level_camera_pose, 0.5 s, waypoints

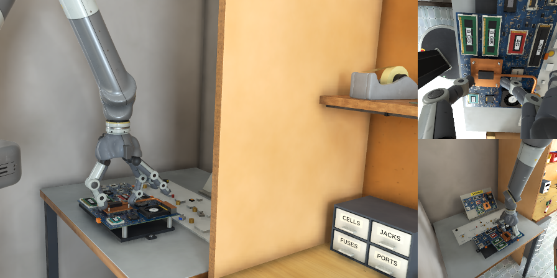R -221 360 1051, 0 100 0, 82 0 57, 55, tips 0 -41 176, 30 125 157, 0 38 178, -30 125 156. Base. Camera 437, 1 18 98, 100 -4 0
R445590513500600500582500557055t500500500i500500500m500500500r500500500 B500500500

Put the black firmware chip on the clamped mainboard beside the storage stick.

R445586513500600500582500557056t500499500
